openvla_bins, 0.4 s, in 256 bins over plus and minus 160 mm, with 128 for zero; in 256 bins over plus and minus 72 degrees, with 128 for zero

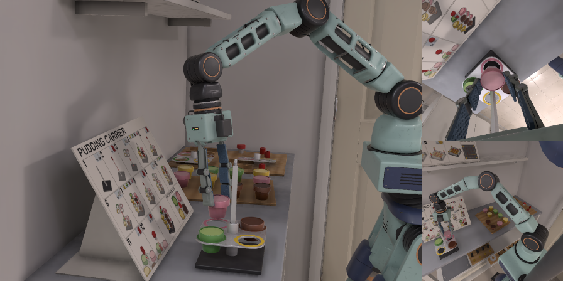R 14 119 1100, 11 99 8, 63 -14 76, 53. Base. Camera 474, 3 -98 -20

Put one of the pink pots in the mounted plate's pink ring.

127 149 133 128 128 128 80 128 128 128
